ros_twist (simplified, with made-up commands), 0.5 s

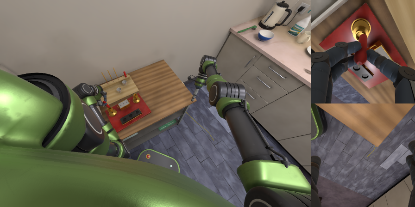R 663 -77 170, 0 0 -100, 100 0 0, 126, tips 0 -75 146, 12 74 147, -12 74 147. L 333 489 205, 0 0 -100, 98 19 0, 5, tips 0 11 144, 12 -11 146, -12 -11 146. Base. Camera 94 24 912, 44 17 -88, 35 -94 0

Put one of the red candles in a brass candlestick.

right_twist: {linear: {x: 0.000, y: 0.000, z: 0.000}, angular: {x: 0.00, y: 0.00, z: 0.00}}
right_gripper: {position: 0.126}
right_thumb: {thumb_x: 0.000, thumb_y: 0.000, thumb_z: 0.000}
right_index: {index_x: 0.000, index_y: 0.000, index_z: 0.000}
right_middle: {middle_x: 0.000, middle_y: 0.000, middle_z: 0.000}
left_twist: {linear: {x: -0.001, y: 0.000, z: -0.002}, angular: {x: 0.00, y: 0.00, z: 0.00}}
left_gripper: {position: 0.000}
left_thumb: {thumb_x: 0.000, thumb_y: 0.000, thumb_z: 0.000}
left_index: {index_x: 0.000, index_y: 0.000, index_z: 0.000}
left_middle: {middle_x: 0.000, middle_y: 0.000, middle_z: 0.000}
cmd_vel: {linear: {x: 0.000, y: 0.000}, angular: {z: 0.000}}
